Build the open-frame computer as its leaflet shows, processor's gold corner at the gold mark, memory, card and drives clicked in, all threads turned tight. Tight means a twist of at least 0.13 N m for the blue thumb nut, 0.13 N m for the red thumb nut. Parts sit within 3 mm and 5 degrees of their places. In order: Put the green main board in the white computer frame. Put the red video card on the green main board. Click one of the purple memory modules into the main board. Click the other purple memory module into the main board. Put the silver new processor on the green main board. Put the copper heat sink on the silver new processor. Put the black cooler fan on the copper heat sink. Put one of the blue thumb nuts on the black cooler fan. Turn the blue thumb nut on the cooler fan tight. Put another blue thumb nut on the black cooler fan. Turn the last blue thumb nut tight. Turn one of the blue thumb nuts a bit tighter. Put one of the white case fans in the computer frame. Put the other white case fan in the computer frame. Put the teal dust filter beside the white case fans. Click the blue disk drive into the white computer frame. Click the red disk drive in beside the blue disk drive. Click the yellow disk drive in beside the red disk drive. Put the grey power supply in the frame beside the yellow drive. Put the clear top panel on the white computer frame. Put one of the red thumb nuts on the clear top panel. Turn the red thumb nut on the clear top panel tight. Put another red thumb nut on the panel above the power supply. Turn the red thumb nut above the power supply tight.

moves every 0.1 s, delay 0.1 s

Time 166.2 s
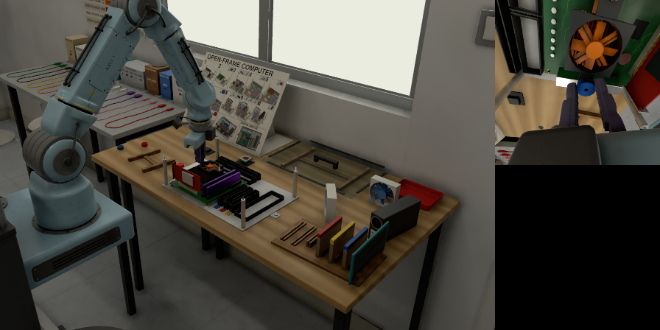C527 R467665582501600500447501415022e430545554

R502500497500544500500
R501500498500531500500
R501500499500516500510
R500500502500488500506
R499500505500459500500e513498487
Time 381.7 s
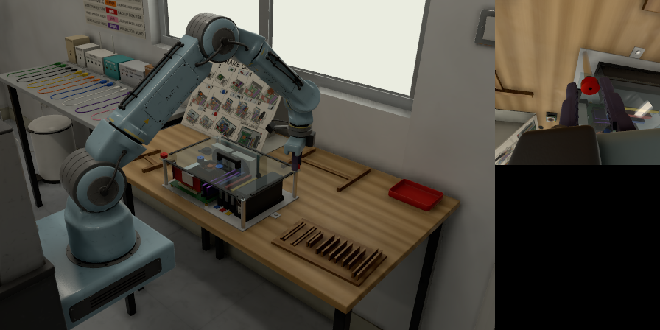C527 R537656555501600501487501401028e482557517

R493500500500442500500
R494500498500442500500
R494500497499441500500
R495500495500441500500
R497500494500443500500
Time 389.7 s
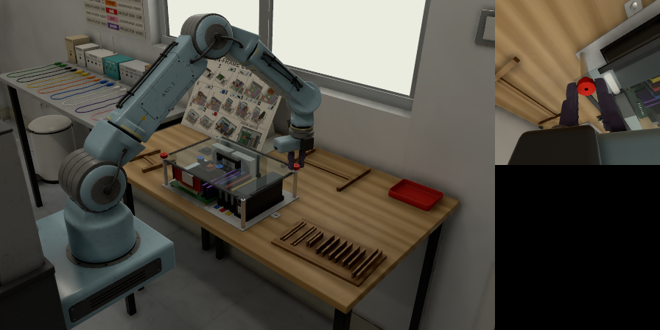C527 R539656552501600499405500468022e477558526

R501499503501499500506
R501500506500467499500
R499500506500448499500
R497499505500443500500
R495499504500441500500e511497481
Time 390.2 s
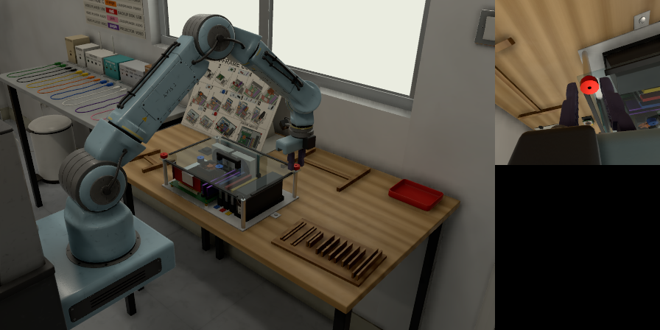C527 R539656554501600500438501422028e479557522

R494500503500441500500
R494500501500442500500
R493500500500442500500
R494500498500442500500
R494500497500441500500
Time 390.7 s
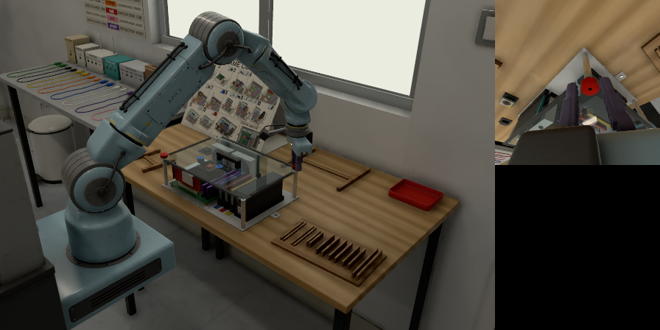C527 R535656555501600501543500410028e484556513

R495500496500442500500
R496500495500442500500
R497501494500443500500
R498501494500444500500
R500500494500445500500
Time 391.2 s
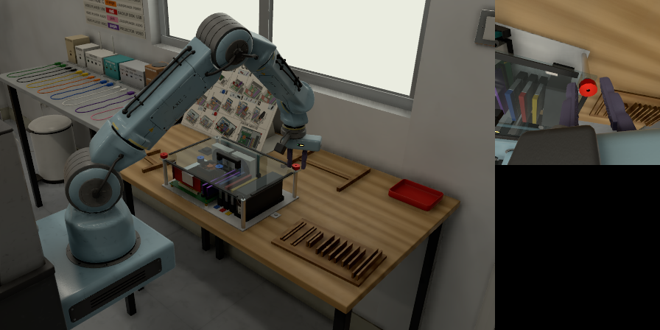C527 R533656552500600501600500496028e489556503

R501500494500445500500e511505480
R502500494500448500500e511506481
R503500495500453500500e510506485
R504500497500462500500
R504500499500475500500
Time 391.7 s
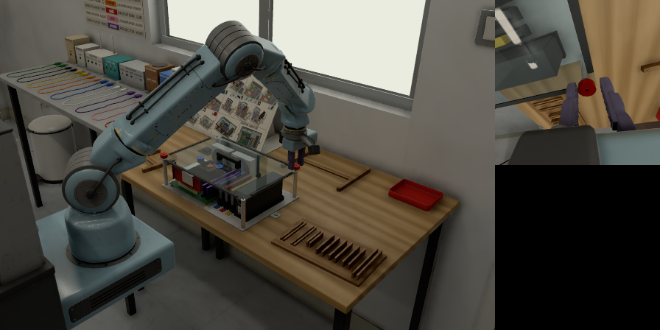C527 R534656550500600500565500576028e495559495

R503500502500496499490
R501500504501525499500
R500500506501546499500
R500500506500554500500
R500500507500557500500
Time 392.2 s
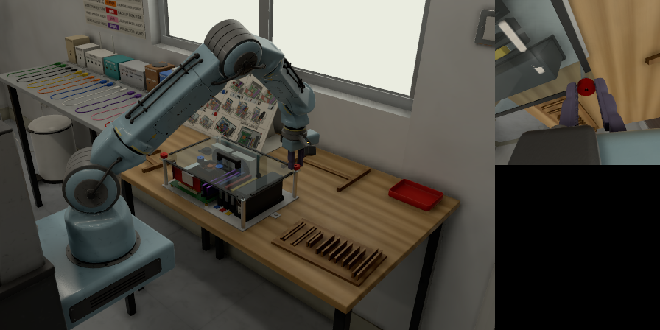C527 R534656551500600500592500539022e492558499

R501500507500557499495
R502500507500557499500
R503500506500558499500
R503500506500560499500
R504500505500560500500e492500517
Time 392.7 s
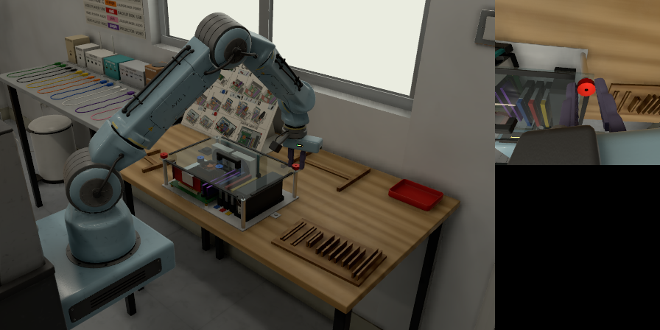C527 R534656553500600500578500438022e486556509

R505500505500560500500e492501516
R505500504500559500500
R505500503500559500500
R505500502500560500500
R505500501500559499500
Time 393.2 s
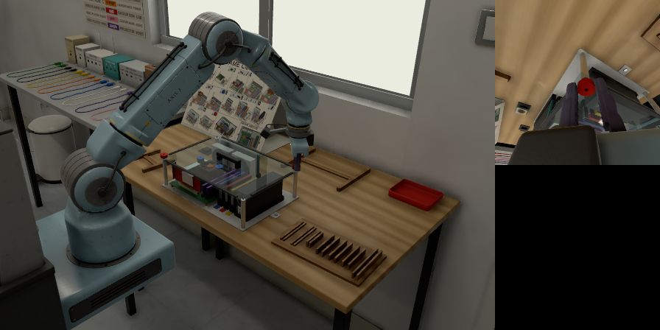C527 R537656554500600500480500402022e482557517

R504500500500559499500
R504500500501559500500
R503500500501552500500
R502499500501543500500
R501499502501527500500
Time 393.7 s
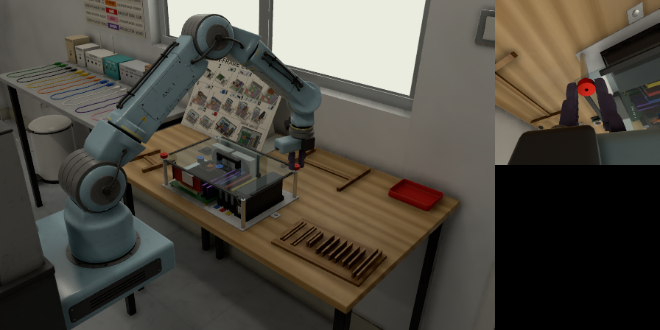C527 R539656552500600499407500462022e477558526

R501499503501513499500
R501499504501507499500
R501499504501506500500
R501499504501505500500
R501499504501505499500
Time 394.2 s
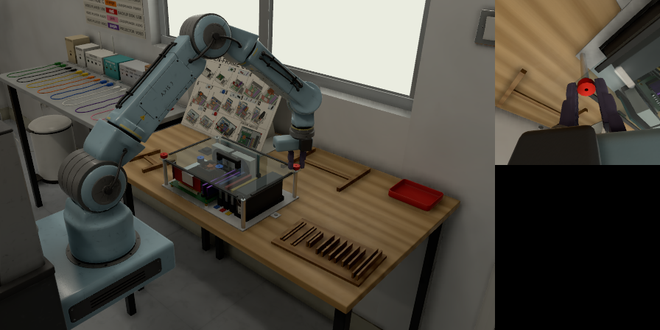C527 R539656551500600499403500478022e476558527

hold
hold
R501500507501476500510
R500500510501452500506e511498485
R499500508501443500500
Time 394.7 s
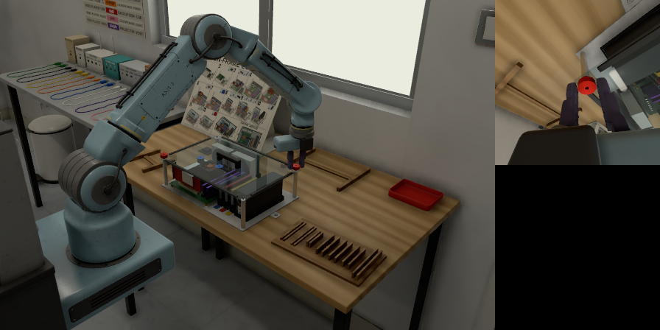C527 R539657554500600500415500447028e478558524

R497498504501442499500
R495499504500441499500
R493500503500441500500
R493501501500442500500
R494500499500442500500
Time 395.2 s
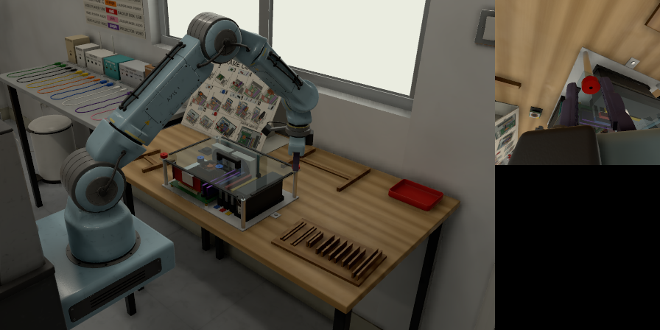C527 R536656555501600501508501400028e483556516

R494500498500442500500
R495500496500441500500
R495500495500442500500
R496500495500442500500
R497500494500442500500e511502479
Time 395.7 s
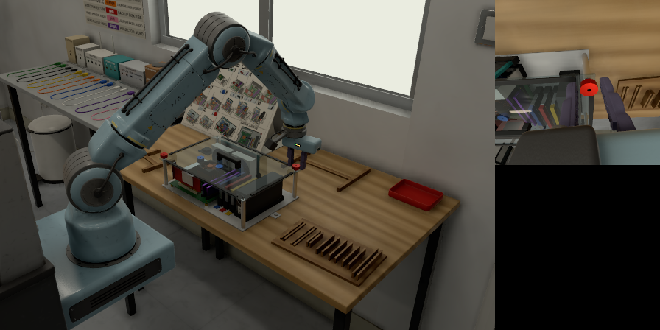C527 R533656553500600501593500462028e488556506

R499500494500444500500e511503479
R501500493500445500500e510504481
R501501494500445500500e510505483
R502500495500450500500e509505484
R503500496500456500500
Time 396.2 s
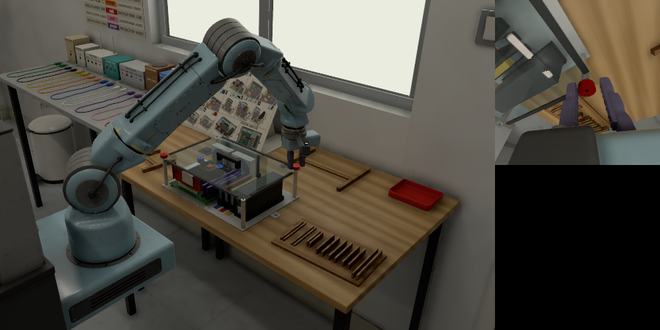C527 R533656550500600500580500560028e493558496

R504500498500467500500
R505500500500480500490
R503500503501507499500
R500500505501536499500
R498500507500551500500
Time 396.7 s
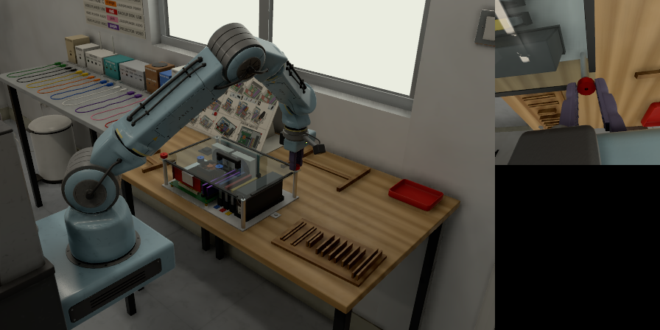C527 R534656550500600500575500566022e494559496

R499500508500556500500
R500500508501557499495
R501500508501558499500
R502500508500557499500
R503500508500558499500
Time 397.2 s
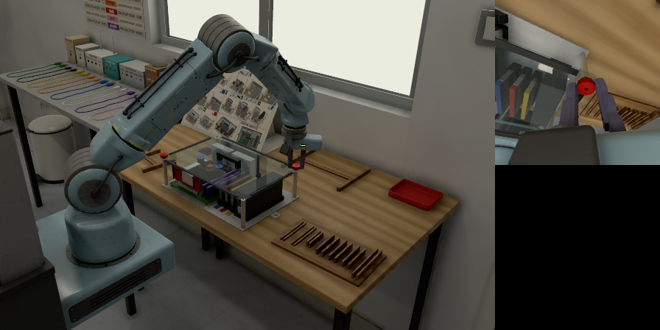C527 R534656552500600500595500468022e488556505

R504500507500559499500e492500517
R505500507501560499500e492500516
R505500506501561500500
R506500504501560500500
R506500503500559500500
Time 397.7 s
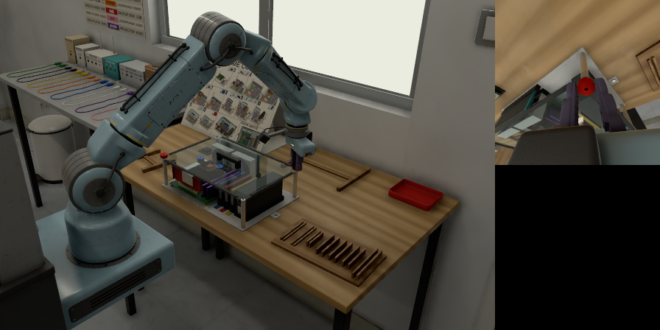C527 R536656554500600500515500401022e484556514

R506500502500560500500
R505500501500560499500
R505500500500560499500
R504500500501556500500
R503499499501550500500
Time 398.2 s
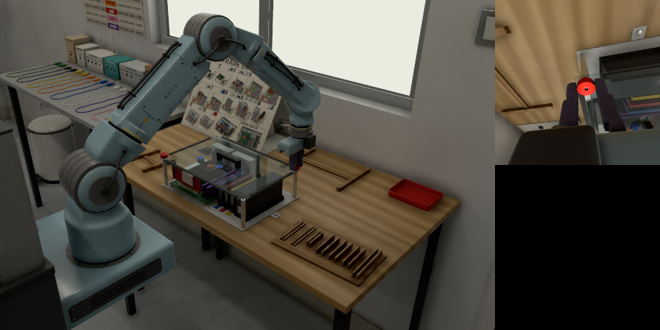C527 R539656553500600500420500440022e479558523

R502499500501540499500
R502499501501528499500
R501499503501505500510
R501500507500474500506
R500500507500451499500
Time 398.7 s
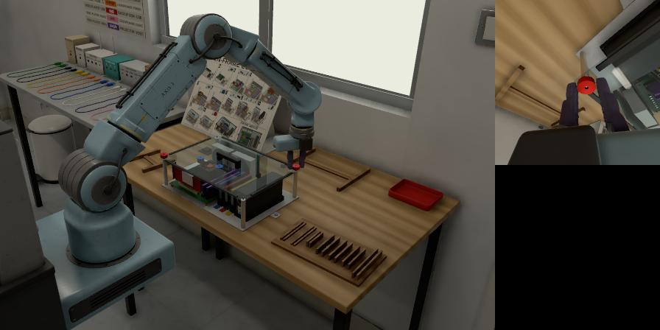C527 R539656553500600500409500458030e478558525

R498499506501443499500e511497482
R496499504501442500500e511496481
R494500503500443500500e509497484
R493500502500441500500e508498484
R493500500500442500500e508498484
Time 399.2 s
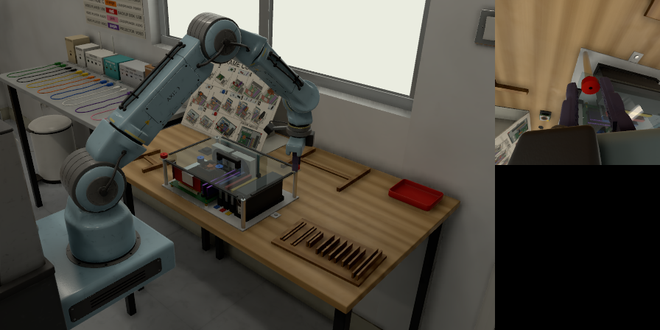C527 R537656555501600501495501400028e483557516

R494500499500442500500e508498483
R494500498500442500500e509499483
R495500496500442500500e509499482
R496500495500442499500e509500481
R497500495500442499500
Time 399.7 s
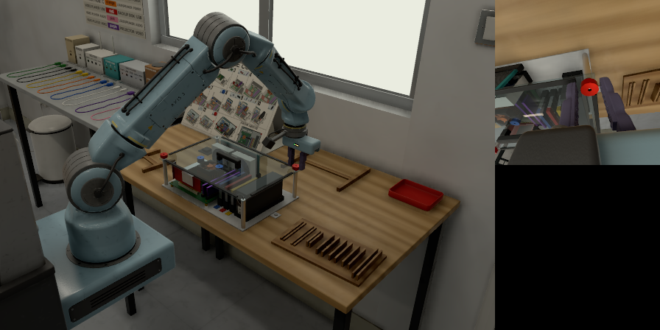C527 R534656554501600501587500450028e488556507

R498500494500443500500
R499500494500445500500
R501501493500445500500
R502501494500446500500
R503500495500452500500
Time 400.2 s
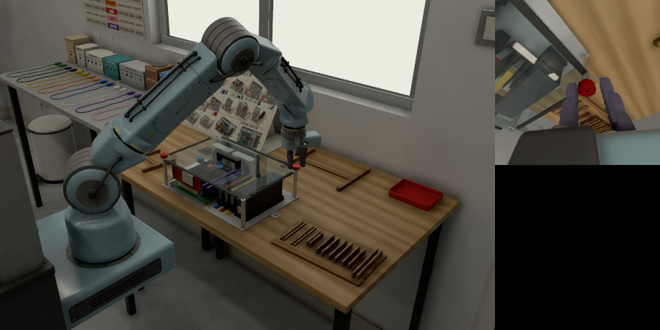C527 R533656551500600501586499551028e493558497

R504500497500461500500
R504500499500472500500
R504500501500483500500
hold
hold
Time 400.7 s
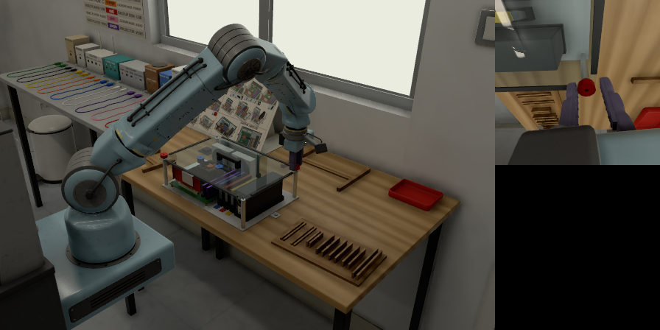C527 R534656549499600500554500584028e495560494

R503500503501500499500
R502500503501501499490
R501500504501517499500
R500500505500539499500
R499500507500551499500
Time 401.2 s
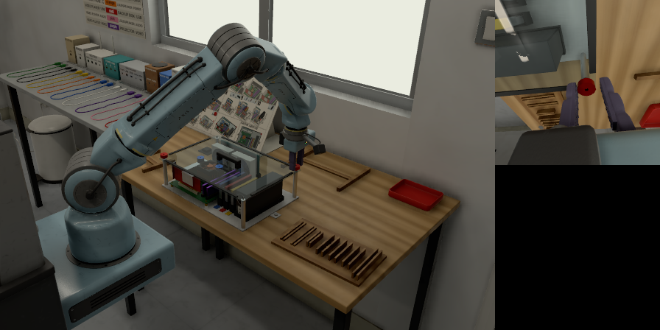C527 R534656550500600500574500567028e494559496

R500500507501554499500e492495514
R501500507501556499500e492496514
R501500507500558500500
R502500507500559500500
R503500506500558499495
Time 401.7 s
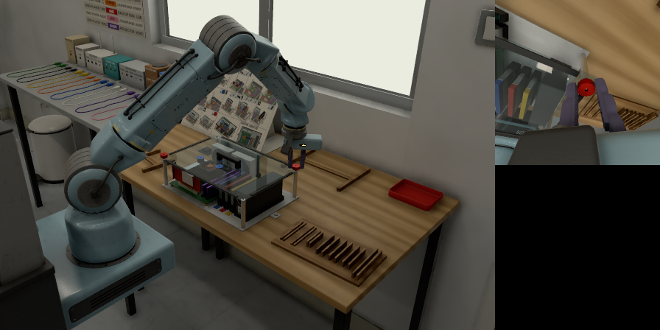C527 R534656553500600500596500471022e489557504

R503500506500558499500
R504500505500558500500
R504499504500558500500
R504499503500558500500
R504499503500557500500
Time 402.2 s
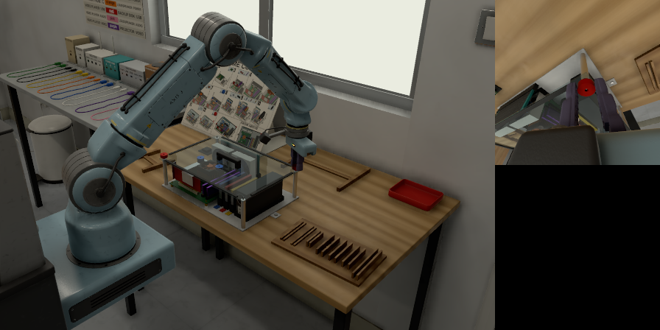C527 R536656554500600500521500402022e484556514

R504499502500559500500
R504499501500559500500
R504499500500558500500e492502514
R503499501501549500500
R501499502501534500500
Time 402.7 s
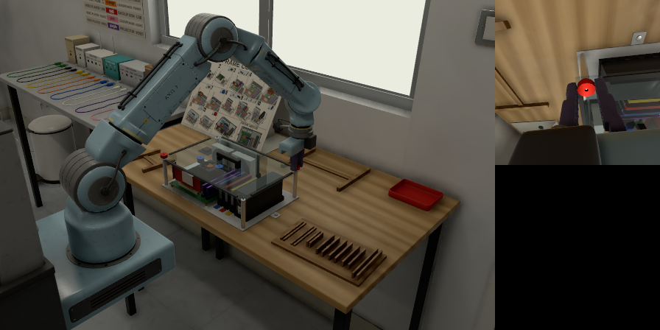C527 R539656553500600500428500431022e480557522

R501499502501524500500
R501499503501520500500
R501499503501520499500
R501499503501520499500
R501499502501528500500
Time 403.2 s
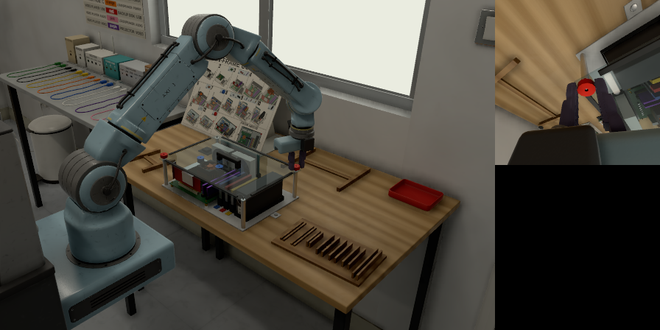C527 R539656552501600500407500464022e478558525

R501499501501544500500
R500499500501551499500
R500499501501547499500
R500499502501534499500
R501499503501519499500
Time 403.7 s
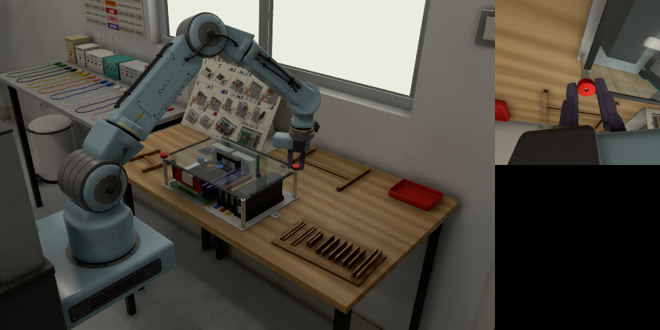C527 R539656550500600499408501538022e473559531

R501499504501509499500
R501499504501506499500
R501499504501506499500
R501499504501506499500
R502499505501501500510
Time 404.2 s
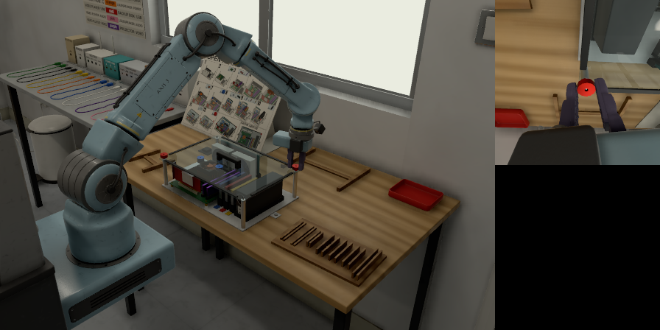C527 R538656549500600499413501549022e472560533

R503499505501491500506
R502500505501484499500
R501499503501482499500
R502499503500482500500
R502499502500482500500
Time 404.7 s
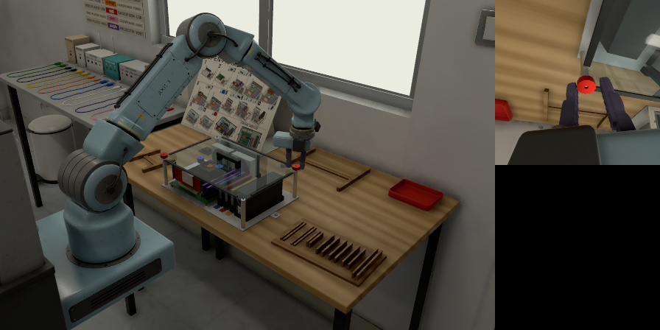C527 R540656551501600500403501524028e474560531

R501500503500473500500e508497489
R500500504500458500500
R500500505500447500500
R498500506500444500500
R497500506500443500500
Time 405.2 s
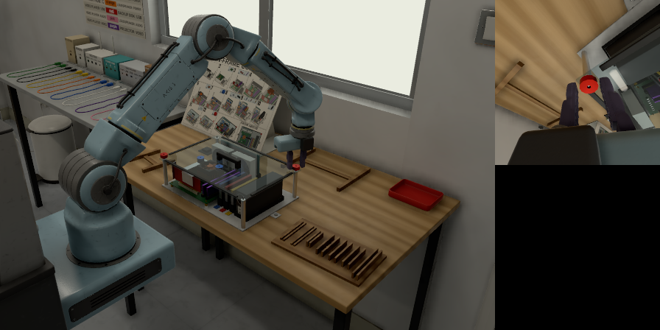C527 R539656554501600500415501447028e479558524

R496500505500443500500
R495500504500444500500
R494499502500444500500
R494500501500444500500
R494500500500443500500
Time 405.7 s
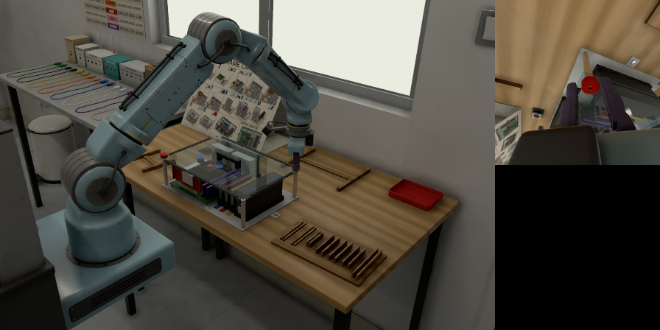C527 R536656555501600501505500400028e483557516

R494500498500443500500
R494500497500444500500
R495501496500444500500e510500480
R496500495500444500500e510501479
R497500493500444500500e509501480
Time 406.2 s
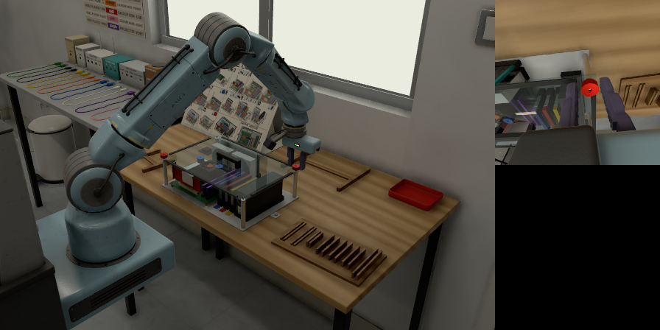C527 R534656554500600501590500457028e488556506

R498500494500444500500e509502482
R500500494500444500500e510503482
R501500494500445500500
R502500494500448500500
R503501495500455500500
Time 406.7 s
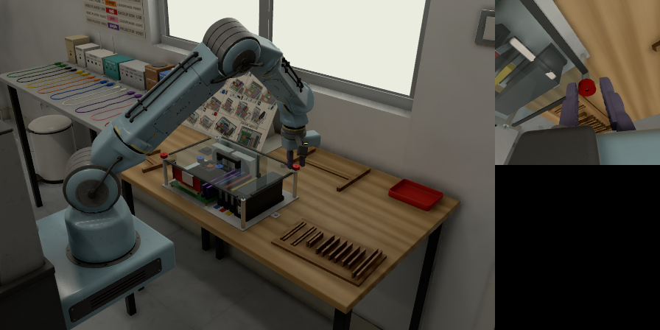C527 R533656550500600500583499555028e493558497

R504501497500464500500
R504500499500475500500
R505500501500486500500
hold
R503500502501499499500
